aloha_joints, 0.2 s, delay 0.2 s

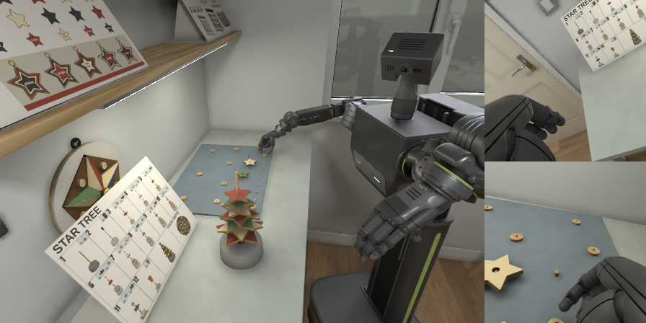R joints 111 123 -122 116 -106 36 -136, 362 -497 35, 29 41 -87, 81 -58 0, 16, tips 13 19 104, 13 59 105, 5 36 62, -8 34 55, -18 33 50. L joints 43 120 -16 112 115 -71 12, 362 437 346, 0 0 -100, -100 0 0, 81, tips 13 10 103, 18 -89 104, 3 -90 105, -11 -90 102, -24 -88 86. Torso joints 694. Base. Camera 635 746 704, -11 -86 -49, -99 15 -5
[0.745, 2.087, -0.283, 1.949, 2.010, -1.248, 0.205, 1.00, 0.013, 0.010, 0.103, 0.018, -0.089, 0.104, 0.003, -0.090, 0.105, -0.011, -0.090, 0.102, -0.024, -0.088, 0.086, 1.930, 2.142, -2.125, 2.031, -1.850, 0.634, -2.378, 0.20, 0.013, 0.019, 0.104, 0.013, 0.059, 0.105, 0.005, 0.036, 0.062, -0.008, 0.034, 0.055, -0.018, 0.033, 0.050, 0.694, 0.000, 0.000, 0.000]

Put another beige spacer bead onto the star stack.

[0.745, 2.087, -0.282, 1.949, 2.010, -1.248, 0.205, 1.00, 0.013, 0.010, 0.103, 0.018, -0.089, 0.104, 0.003, -0.090, 0.105, -0.011, -0.090, 0.102, -0.024, -0.088, 0.086, 1.947, 2.136, -2.179, 2.012, -1.875, 0.598, -2.375, 0.25, 0.012, 0.017, 0.104, 0.012, 0.063, 0.105, 0.005, 0.036, 0.063, -0.008, 0.034, 0.056, -0.018, 0.033, 0.051, 0.694, 0.000, 0.000, 0.000]
